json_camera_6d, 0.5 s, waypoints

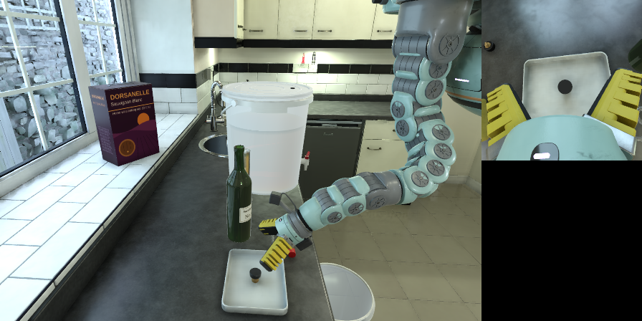R 52 208 675, -77 58 27, 3 -39 92, 87. Camera 565, 0 -92 -39
{"arm": {"position": [0.052, 0.208, 0.675], "rotation": [-0.636, -0.717, -0.284, 0.026, -0.388, 0.921], "gripper": 0.087}}

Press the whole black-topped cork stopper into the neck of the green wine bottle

{"arm": {"position": [0.048, 0.218, 0.679], "rotation": [-0.634, -0.723, -0.274, 0.043, -0.387, 0.921], "gripper": 0.048}}
